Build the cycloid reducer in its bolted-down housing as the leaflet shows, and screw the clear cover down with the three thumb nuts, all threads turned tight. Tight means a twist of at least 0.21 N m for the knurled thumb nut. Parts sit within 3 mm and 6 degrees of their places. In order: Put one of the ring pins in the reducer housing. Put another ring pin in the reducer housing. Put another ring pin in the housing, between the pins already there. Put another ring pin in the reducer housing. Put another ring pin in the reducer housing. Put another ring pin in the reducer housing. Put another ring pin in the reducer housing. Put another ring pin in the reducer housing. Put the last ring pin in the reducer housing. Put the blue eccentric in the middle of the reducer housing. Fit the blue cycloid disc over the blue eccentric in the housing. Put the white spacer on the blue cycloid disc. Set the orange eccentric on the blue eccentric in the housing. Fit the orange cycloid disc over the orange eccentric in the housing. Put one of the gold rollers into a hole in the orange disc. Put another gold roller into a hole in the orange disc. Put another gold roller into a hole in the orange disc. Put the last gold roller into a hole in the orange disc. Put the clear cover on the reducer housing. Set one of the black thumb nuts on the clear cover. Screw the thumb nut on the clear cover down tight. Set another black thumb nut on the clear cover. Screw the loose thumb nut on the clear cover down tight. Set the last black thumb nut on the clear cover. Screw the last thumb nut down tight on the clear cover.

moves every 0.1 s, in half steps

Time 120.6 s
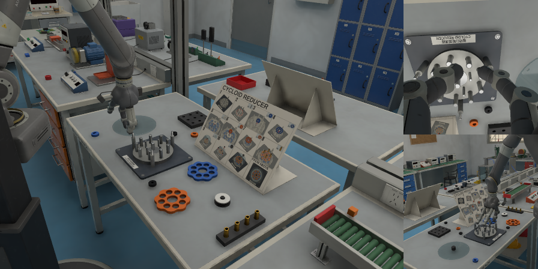C529 R433645518496600506452493587021t500477676i530624657m500521679r470622659e389494484

B500500422
B500500423
B500500426
B500500431
B500500436
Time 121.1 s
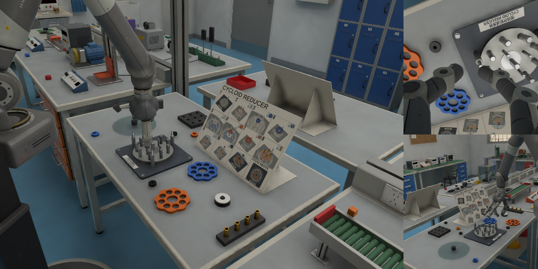C529 R454645493498600507478493597021t500477676i530624657m500521679r470622659e402494473

B500500443
B500500451
B500500461
B500500470
B500500481
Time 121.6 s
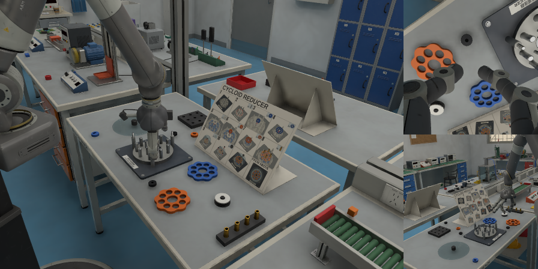C529 R462645476499600507495493600021t500477676i530624657m500521679r470622659e408494465

B500500491
R500500503
hold
hold
hold
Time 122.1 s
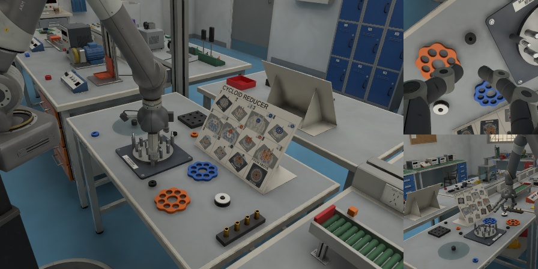C529 R463645474499600507497493600021t500477676i530624657m500521679r470622659e408494464

R491500509500498500500t500494500m500506500
R480500524t500488500m500512500
R462500544500494500500
R446500562497492500500
R430500581497488500500
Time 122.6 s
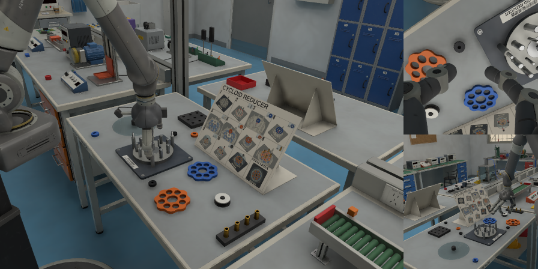C529 R455645483499600506493494600043t500466676i530624657m500532679r470622659e404492468

R417500595497486500500
R412500598498486501500
R414498597498486501500
R414498597500486500500
R414500600500486500500
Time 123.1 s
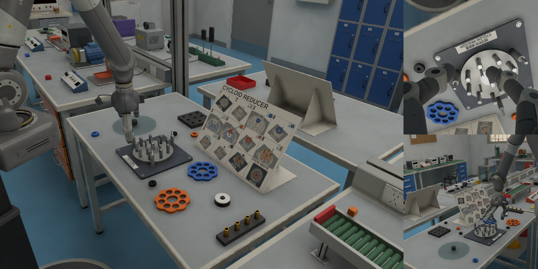C529 R432645510499600504480496598045t500465676i530624657m500533679r470622659e392490477

R414500600498488501500
R414500600498486501500
R414500600500486500500
R414500600500486500500e456512548
R412500598498486501500e457516550
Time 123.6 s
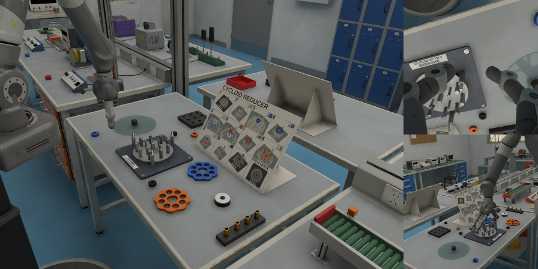C529 R408645537499600502468498595045t500465676i530624657m500533679r470622659e380493490

R412502601498486501500
R415512599500486500500
R417526595500486500500
R426548583500488500500
R441566569500492500500
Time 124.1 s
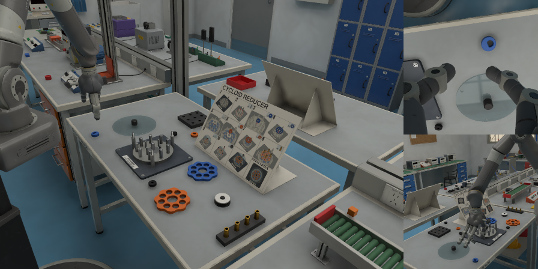C529 R384651563500600499456500590045t500465676i530624657m500533679r470622659e370502506

R462574544502494499500
R480568524
R492550510503498500500
R500530503
R502514499
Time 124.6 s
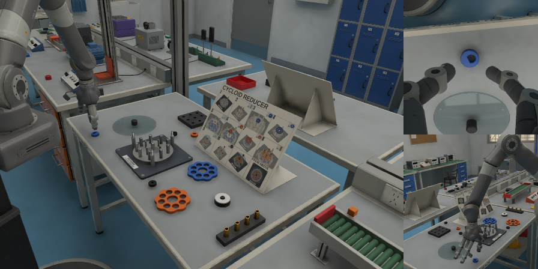C529 R378666570500600499453501588045t500465676i530624657m500533679r470622659e369513519

hold
hold
hold
R502504499500504500500
R503512500500510500500
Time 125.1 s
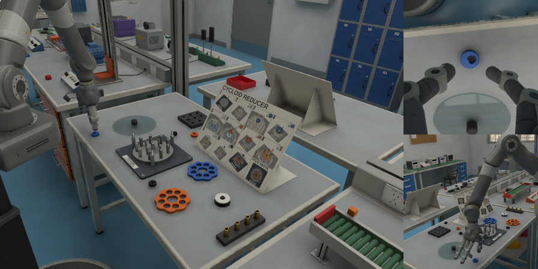C529 R379667570500600500454500589045t500465676i530624657m500533679r470622659e369514519

R503524500500512500500
R500534500500510500500
R500536500
R500534500
R500526500
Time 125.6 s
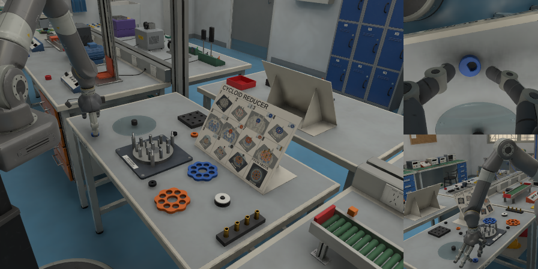C529 R379676570500600500460500592045t500465676i530624657m500533679r470622659e369520524

R500516497
R500506500
hold
hold
R502502499t500505500m500495500r500503498
hold
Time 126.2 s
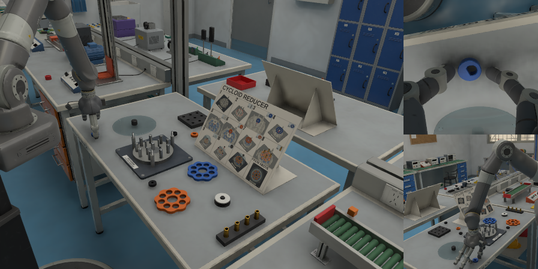C529 R379678570500600500460500592044t500465676i530624657m500532678r470623659e369521525

Rt500505500m500494500
Rt500505500m500494500
Rt500505500m500495500
Rt500505500m500494500
Rt500502499m500496499
Rt500505498i500496504m500492497r500495504
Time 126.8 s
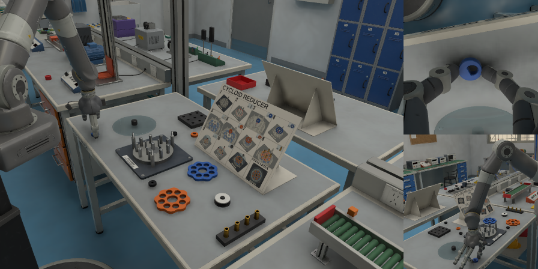C529 R379678570500600500460500592032t500471676i530624657m500526679r470625657e369521525

Rt500507498i500493506m500489496r500493506
Rt500507498i500493506r500492506
Rt500507498i500492506r500492506
Ri500492506r500492506
Ri500492506r500492505
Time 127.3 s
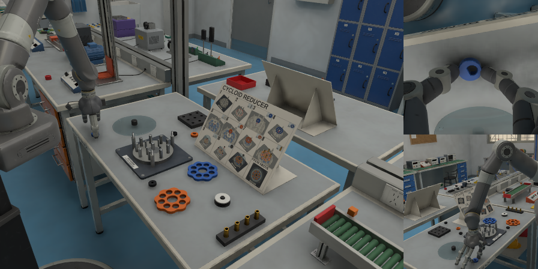C529 R379678570500600500460500592030t500471676i530615665m500525678r470614665e369521525

R500500500i500492505r500492505
R500492500i500492505r500492505
R500476500i500492505r500492505
R502452499i500492504r500492504
R505432497500502500500r500491504
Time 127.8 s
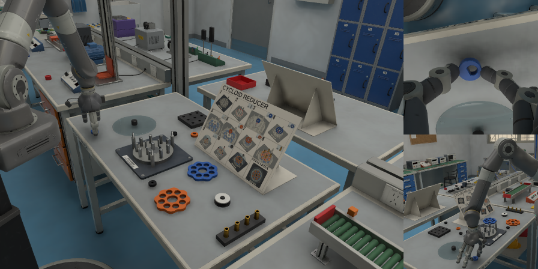C529 R379672570500600500460500592030t500471676i530602673m500525678r470602673e369517522

R520418486500504500500
R540416477500504500500t500507498i500495502r500496502e508442441
R567430460498506501500e523452445
R591450446498510501500
R608472439498512501500
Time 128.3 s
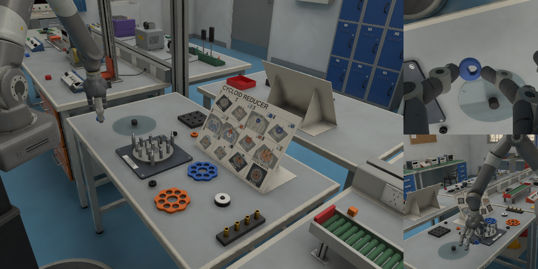C529 R393653561500600501465499594030t500471676i530595676m500525678r470595676e374503507

R615490431498514501500
R619498429499514498500
R619500429499514498500
R617500430500512500500
R617500433500512500500
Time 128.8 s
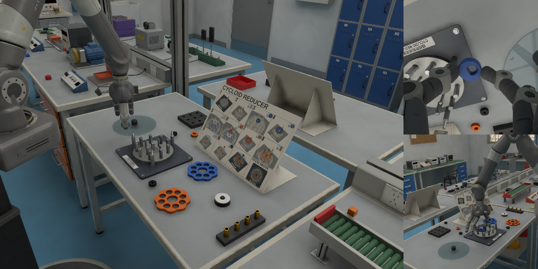C529 R425652543500600501477499597030t500471676i530595676m500525678r470595676e391501499

R615500434499512498500
R604500437499512498500e547510484
R584502449499510498500
R562508464499508498500
R537522479
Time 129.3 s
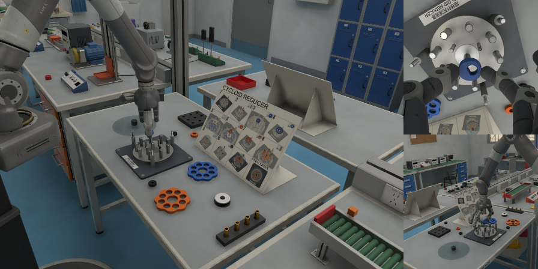C529 R451652528500600500487500599030t500471676i530595676m500525678r470595676e404503494

R516536491500502500500
R503536498
R502528499
R500514500
hold
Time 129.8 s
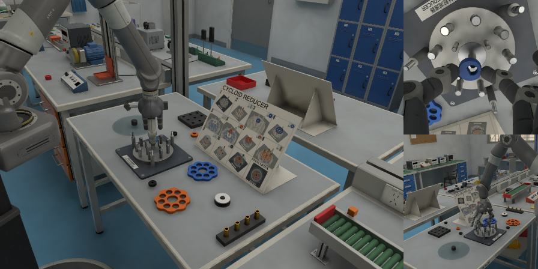C529 R453660526500600500488500599030t500471676i530595676m500525678r470595676e409508496

hold
hold
R500500500499500498500
R500502503
R498506504499502498500
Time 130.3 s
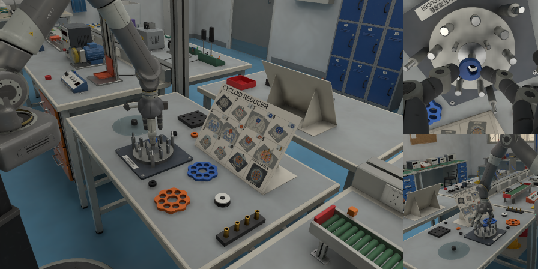C529 R453660527500600500488500599030t500471676i530595676m500525678r470595676e408508497

R498508501
R500510500
R502510499
R502510499
R500510500
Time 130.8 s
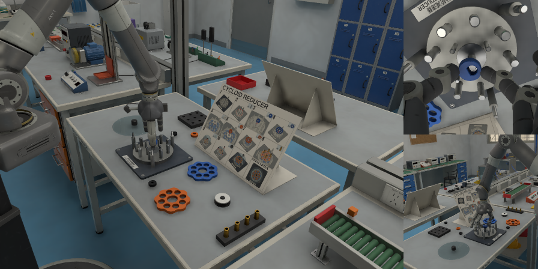C529 R453663527501600499489501599030t500471676i530595676m500525678r470595676e409509499

R498510501
R498510501
R498510501
R500510500
R498508501
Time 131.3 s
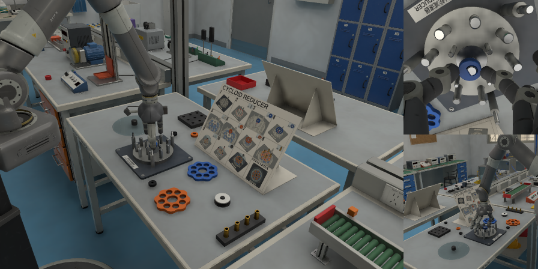C529 R453666527501600499489501599030t500471676i530595676m500525678r470595676e411511500

R498508501
R498510501
R500512500
R500510500
R500508500
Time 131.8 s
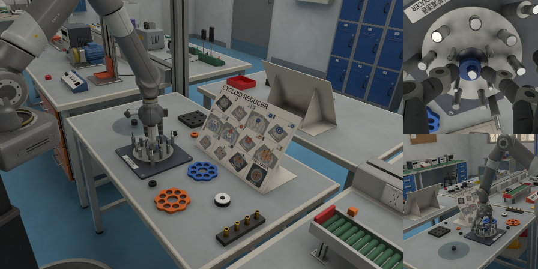C529 R453668527501600499489501599030t500471676i530595676m500524678r470595676e412513501

R498508501
R498510501
R500508500t500504499m500495499
R500504500t500501500m500500501
Rt500498500m500502500
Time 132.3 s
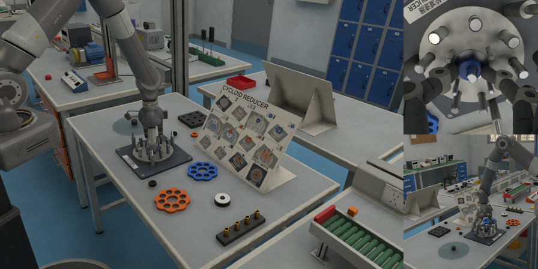C529 R453670527501600499489501599031t500471676i530595676m500525678r470595676e413514501

Rt500497500m500503500
Rt500497500m500503499
hold
Rt500499500i500514493m500503500r500514493
Ri500520489r500520489
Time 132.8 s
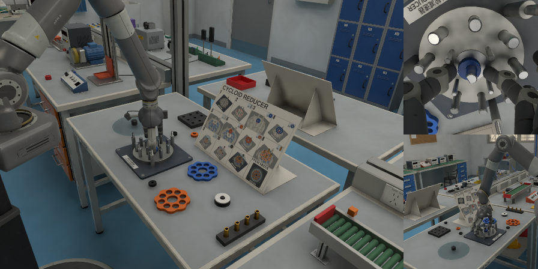C529 R453670527501600499489501599038t500467676i530598675m500529678r470598675e413514501

Ri500522486r500517490
Ri500515489r500515489
Ri500511491r500512491
Rr500509493
Ri500504497r500505496
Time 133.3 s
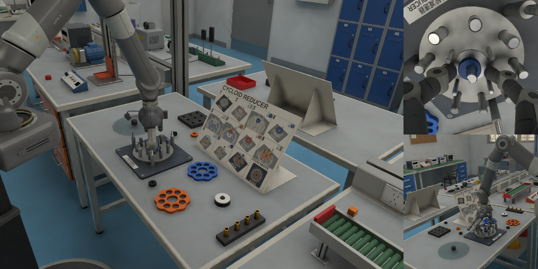C529 R453670527501600499489501599039t500467676i530622659m500530678r470623659e413514501

R500496500i500502498
R500486500
R500466500
R498442501
R500432500i500503497
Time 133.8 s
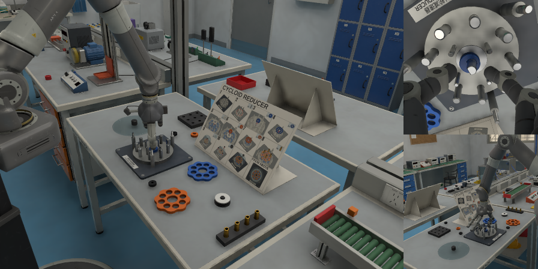C529 R453663527501600500489501599039t500467676i530619662m500530678r470624657e409509498

R500434500i500503497
R508450497500510500500t500492500i500503497m500508500
R514470492500524500500t500484500i500503497m500517500
R525488487498544501500t500476500i500503497m500524500
R538496481498562501500t500473500m500527500e498512518
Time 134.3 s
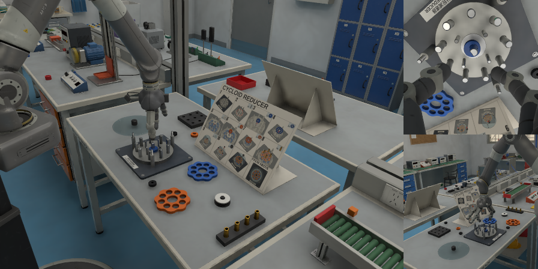C529 R456651525501600499508500600067t500455676i530616664m500545678r470624657e404503494

R543500477500574500500t500471500i500505496m500527500
R546500475500580500500m500520499
R548500474500580500500t500486499i500505496m500512499
R548500474500580500500i500505496
R546500475500580500500i500504496m500502500
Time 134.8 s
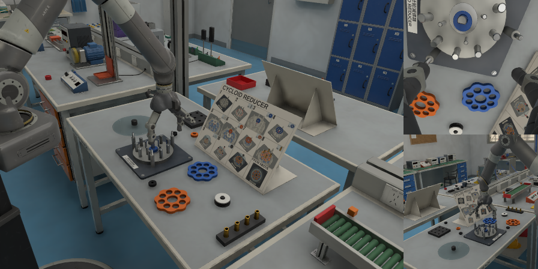C529 R469651518500600499574501567124t500426676i530621660m500573678r470624657e406508499

R546500475500580500500
R548500474500580500500i500504496
R548500474502580499500
R548500474500580497500
R547500472499580498500e511532529
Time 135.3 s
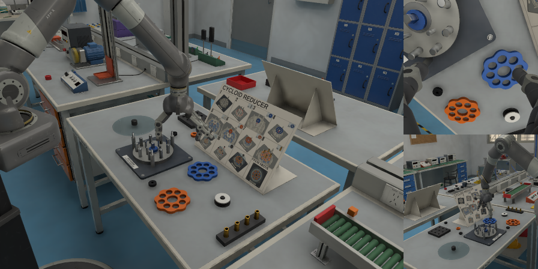C529 R482651511499600499600501495126t500425676i530621660m500574678r470624657e410515505

R546500475500580500500e512536528
R546500475500580500500
R548500474499580498500
R548500474500580497500
R546502475500580497500i500505496
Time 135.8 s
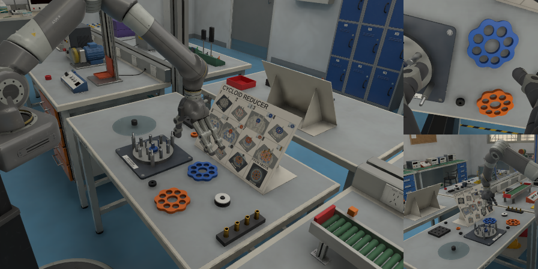C529 R495651505499600500567500426126t500425676i530621660m500574678r470624657e414526511

R548502474500580500500
R544512476500576500500i500503497
R543530477499570498500
R533546481500558497500
R522560487500538497500
